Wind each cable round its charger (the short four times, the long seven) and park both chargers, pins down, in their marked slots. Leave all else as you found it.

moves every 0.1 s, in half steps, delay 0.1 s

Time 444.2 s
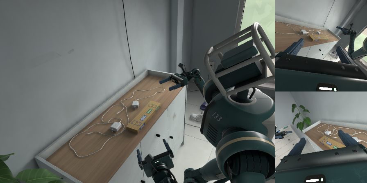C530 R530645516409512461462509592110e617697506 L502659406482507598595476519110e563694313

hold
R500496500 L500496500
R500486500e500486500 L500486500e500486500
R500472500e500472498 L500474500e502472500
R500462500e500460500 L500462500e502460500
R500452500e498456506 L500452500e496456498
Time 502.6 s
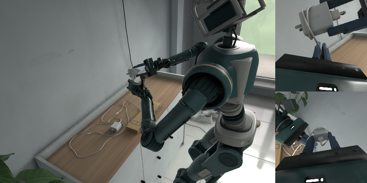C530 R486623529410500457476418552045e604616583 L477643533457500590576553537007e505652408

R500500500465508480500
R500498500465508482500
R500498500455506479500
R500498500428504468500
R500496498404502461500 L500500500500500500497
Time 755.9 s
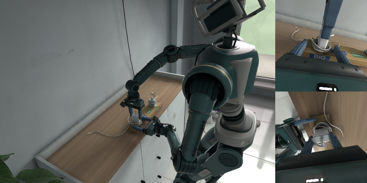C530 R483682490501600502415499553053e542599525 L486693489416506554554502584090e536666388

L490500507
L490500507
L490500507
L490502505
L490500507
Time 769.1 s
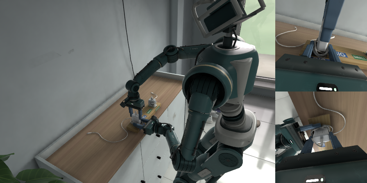C530 R483682490501600502415499553053e542599525 L484693491416506554554502584047e535666390

L492500502
L490500505
R500502500 L492500506
L496500506
L500500506
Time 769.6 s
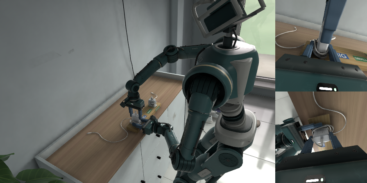C530 R483682490500600502415499553053e542599525 L483693492416506554554502584047e535666391

L504500504
L508500502
R500502500 L510502499
L510502497
L508502496
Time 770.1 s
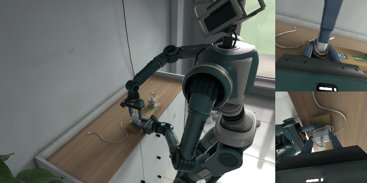C530 R483682490501600502415499553053e542599525 L483693492416506553553502584047e535666391

L506500494
L504500494
L500500494
L496502496
L494502498
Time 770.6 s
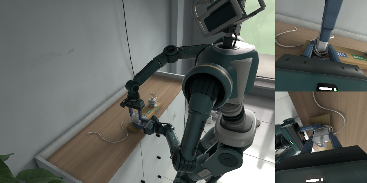C530 R483682490501600502415499553053e542599525 L484693491416506554554502584046e536666390

L492500500
R500504500 L494500502
L498500504
R500502500
hold
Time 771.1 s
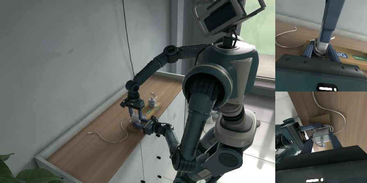C530 R483682490500600502415499553053e542599525 L483693491416506554554502584046e535666390

hold
hold
hold
hold
hold
hold
hold
hold
hold
R500504500
hold
R500502500
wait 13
L500502500500500500516
hold
L502500500
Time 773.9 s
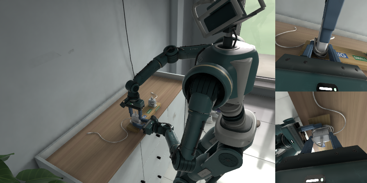C530 R483682490501600502415499553053e542599525 L483693492416506553554502584046e535666391

hold
hold
hold
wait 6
L498500500
L494500504
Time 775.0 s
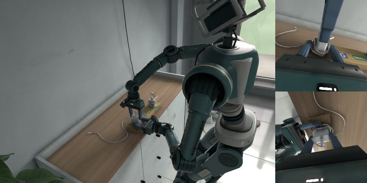C530 R483682490501600502415499553053e542599525 L484693491416506553554502584062e536666391

L492500504500500500490
L494500502
hold
L498500500500500500497
hold
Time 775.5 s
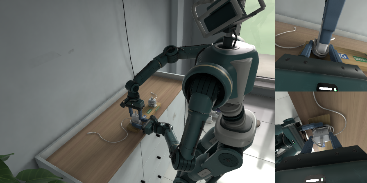C530 R483682490501600502415499553053e542599525 L482693492416506554554502584053e535666391

hold
L500500500500500500496
R500504500
hold
R500502500
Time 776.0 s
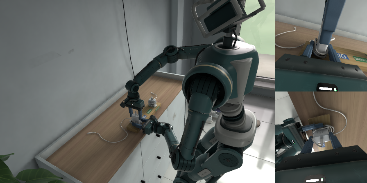C530 R483682490501600502415499553053e542599525 L482693492416506554554502584046e535666391

L502500500
L504500498
L508502496
L510502493
L510502493498500500508
L508500496
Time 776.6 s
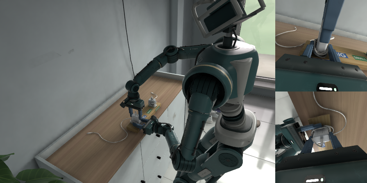C530 R483682490501600502415499553053e542599525 L484693491416506554554502584046e536666390

L506500498500500500500
L502500500500500500497
L500502500500500500490
R500504500
L500502500500500500509
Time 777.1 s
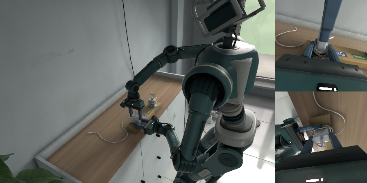C530 R483683490501600502415499553053e542599525 L485693491416506554554503584046e536666390

R500502500
hold
L500500500500500500497
L500498500500500500490
L498500500500500500490
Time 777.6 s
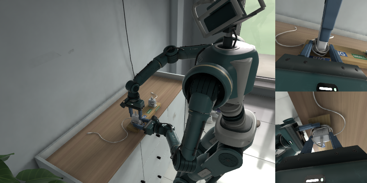C530 R483683490501600502415499553053e542599525 L485693491416506554554503584051e536666390

L498500500500500500508
hold
hold
L500500500
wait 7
R500504500
R500502500
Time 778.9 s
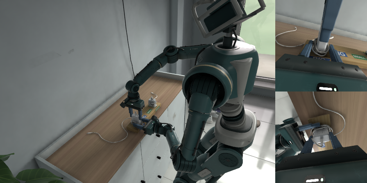C530 R483683490501600502415499553053e542600525 L485693491416506554554503584054e536666390

R500502500
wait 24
L498500500500500500508
L496500502
L494500502
L494500504
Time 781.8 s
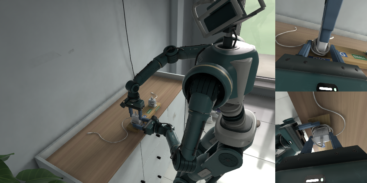C530 R483683490501600502415499553053e542600525 L484693491416506554554503584062e536666390

hold
L498500502
hold
hold
hold
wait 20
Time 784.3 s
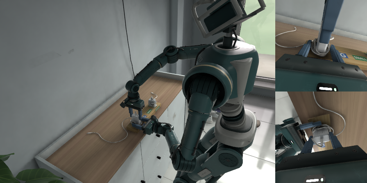C530 R483683490501600502415499553053e542600525 L483693492416506554554503584062e536666391

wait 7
L504500498500500500494
L508500494500500500485
L508502496
L504502498
hold
L500502500500500500495
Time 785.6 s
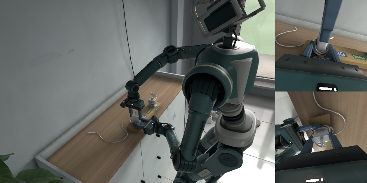C530 R483683490501600502415499553053e542600525 L484693491416506553554503584048e536666390

hold
hold
L498500498
L496500498
L492500498
L490500501
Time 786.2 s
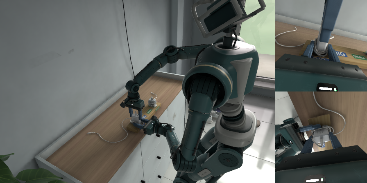C530 R483683490501600502415499553053e542600525 L484693491416506554554503584044e536666390

L488500503
L486500505
L488500505
L490500507
L494500506
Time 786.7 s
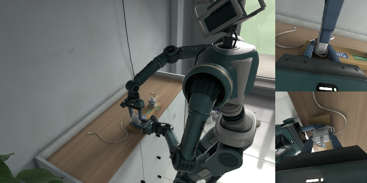C530 R483683490500600502415499553053e542600525 L483693492416506554554503584044e535666391

L498500504
L502500502
L506500502
L508500500
L510500495
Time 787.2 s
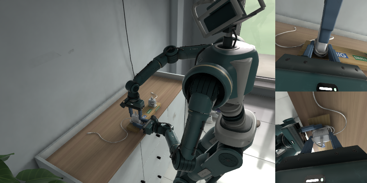C530 R483683490501600502415499553053e542600525 L483693492416506553553503584044e536667391

L508500494
L504500494
L500500496
L498500496
L494500498
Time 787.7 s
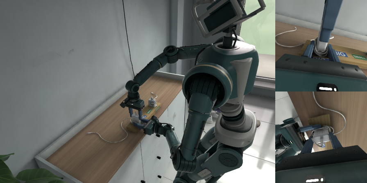C530 R483683490501600502415499553053e542600525 L484693491416506554554503584044e536666390

L490500499
L490498501
L488498503
L488500505
L492500506
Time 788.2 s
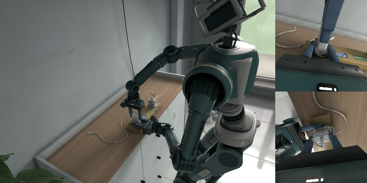C530 R483683490500600502415499553053e542599525 L483693492416506554554503584044e535666391

hold
L498498504
L502498502
L506500500
L508500498
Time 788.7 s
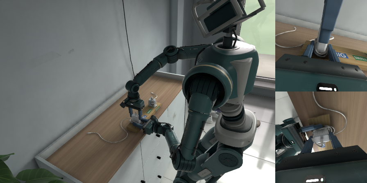C530 R483683490501600502415499553053e542600525 L483693492416506553554503584044e536667391

L508500496
L508500496
L504500496
L498500498
L494500502
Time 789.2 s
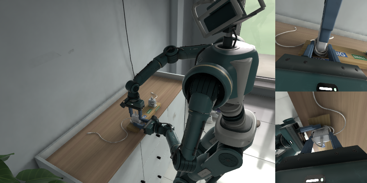C530 R483683490501600502415499553053e542600525 L484693491416506554554503584044e536666390

L494500502
hold
hold
hold
R500504500
hold
hold
R500502500
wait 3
R500504500
R500508500
hold
R500508500
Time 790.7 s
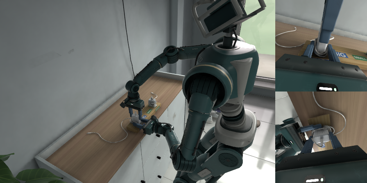C530 R483683490501600502415499553053e542600525 L484693492416506554554503584044e536666391

hold
hold
R500510500
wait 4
R500508500
hold
L492500504
R502506500 L488500507
L490500503
L494500498
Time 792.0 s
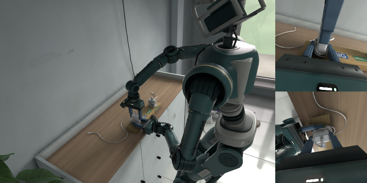C530 R483683490500600502415499553053e542600525 L483693492416506554554503584044e536666391

L498500494
L500500492
L504500492
L508500492
L508502494
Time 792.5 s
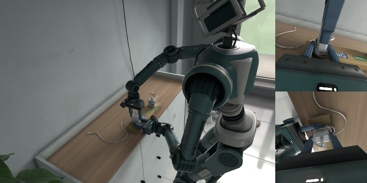C530 R483683490500600502415499553053e542600525 L483693491416506554554502584044e536666390

L506502498
R500506500 L504502500
L502502502
L500502506
L496502506
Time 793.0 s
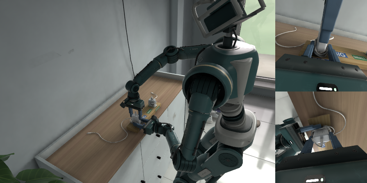C530 R483683490501600502415499553053e542600525 L484693491416506553554503584044e536666390

L492502506
L490502507
L490502505
L490502503
L492500498
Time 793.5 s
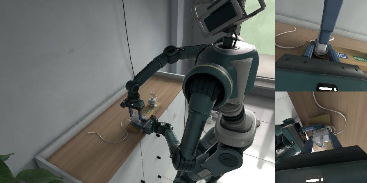C530 R483683490500600502415499553053e542600525 L483693492416506553554503584044e536667392

L496500496
L500500494
L502500492
L506500492
L508502492
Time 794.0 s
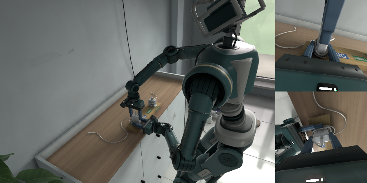C530 R483683490500600502415499553053e542600525 L483693492416506554554502584044e536666391

L506502494
L506502498
L504502500
L502502504
L498502506
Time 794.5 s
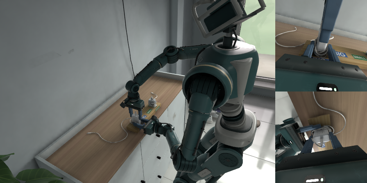C530 R483683490501600502415499553053e542600525 L484693491416506553554503584043e536667390

L494502506
L490502507
L490502507
L490500503
L490500501
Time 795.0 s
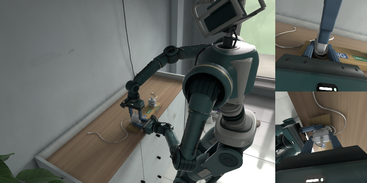C530 R483683490501600502415499553053e542600525 L483693492416506553554503584044e536667392

L492500498
L496500494
L500500492
L502500492
L506500492
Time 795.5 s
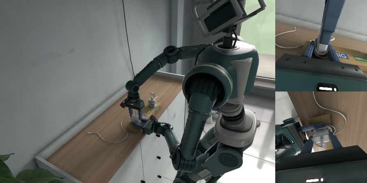C530 R483683490501600502415499553053e542600525 L483693492416506554554502584044e536666391

L508500492
L506500494
L506502498
L504502502
L500502504
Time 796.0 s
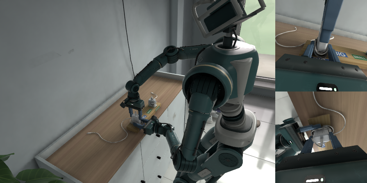C530 R483683490501600502415499553053e542600525 L484693491416506553554503584043e537666390

L496500506
L494500508
L492500506
L490500505
L490500503
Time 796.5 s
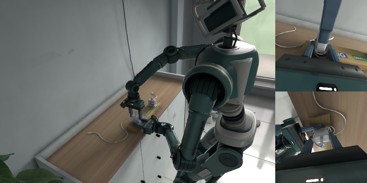C530 R483683490501600502415499553053e542600525 L483693492416506553554503584043e536667391

L492500500
L494500496
L496500494
L500500494e494496494
L504500492
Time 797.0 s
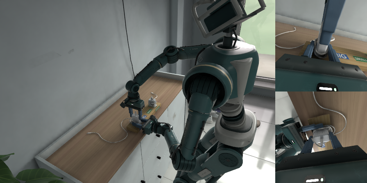C530 R483683490500600502415499553053e542600525 L482693492416506554554502584044e535666391

L506500492
L508502492
L508502494
L508502498
L504502502
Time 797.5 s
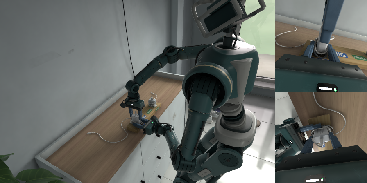C530 R483683490501600502415499553053e542600525 L484693491416506554554502584043e536666390

L502502504
L498502506
L494502508
L492502506
L490502507
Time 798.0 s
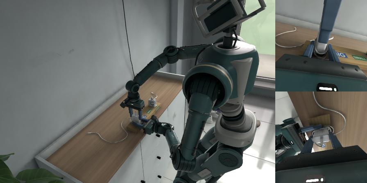C530 R483683490500600502415499553053e542600525 L484693492416506553554503584043e535666391

L490500505
L492500500
L498500496
L504500494
hold
